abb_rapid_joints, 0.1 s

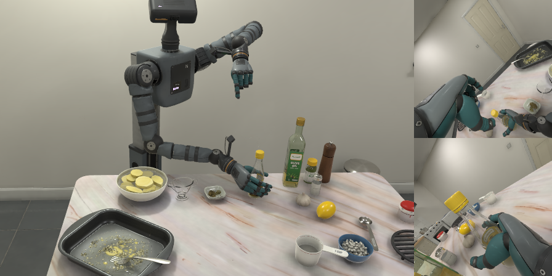R joints 17 6 -33 78 -57 -32 155, 595 -37 70, 76 60 -25, 62 -79 1, 74, tips 15 2 124, 21 92 125, 4 90 125, -13 91 122, -27 93 108. L joints 130 37 -105 116 89 -37 35, 429 -37 369, 28 -21 -94, -54 77 -33, 49, tips 15 -3 124, 15 -91 125, 6 -43 74, -10 -40 66, -22 -39 59. Torso joints 841. Camera 1194 -1231 889, -54 72 -45, 78 62 6
T_ROB_R: MoveAbsJ [16.9,5.6,-33.3,77.7,-56.6,-32.2,154.6], vmax, fine, tool0;
T_ROB_R: g_MoveTo 74.4;
T_ROB_R: Set_thumb [15.1,1.8,124.2];
T_ROB_R: Set_index [21.0,91.8,125.2];
T_ROB_R: Set_middle [3.8,90.5,125.0];
T_ROB_R: Set_ring [-12.7,90.8,121.7];
T_ROB_R: Set_little [-26.7,92.5,107.9];
T_ROB_L: MoveAbsJ [130.3,37.1,-104.9,115.7,88.7,-37.3,35.0], vmax, fine, tool0;
T_ROB_L: g_MoveTo 48.9;
T_ROB_L: Set_thumb [15.0,-3.0,124.0];
T_ROB_L: Set_index [15.1,-90.7,125.3];
T_ROB_L: Set_middle [6.0,-43.3,74.0];
T_ROB_L: Set_ring [-9.8,-40.2,66.4];
T_ROB_L: Set_little [-21.5,-38.8,59.4];
Set_torso [840.8];

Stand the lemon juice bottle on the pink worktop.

T_ROB_R: Set_thumb [15.2,2.2,124.3];
T_ROB_R: Set_index [20.9,91.9,124.9];
T_ROB_R: Set_middle [3.7,91.2,124.9];
T_ROB_R: Set_ring [-13.0,91.8,121.6];
T_ROB_R: Set_little [-27.6,94.1,106.8];
T_ROB_L: Set_thumb [14.9,-3.0,123.9];
T_ROB_L: Set_index [15.2,-91.0,125.3];
T_ROB_L: Set_middle [5.8,-43.4,73.6];
T_ROB_L: Set_ring [-9.8,-40.3,66.4];
T_ROB_L: Set_little [-21.3,-38.7,59.4];
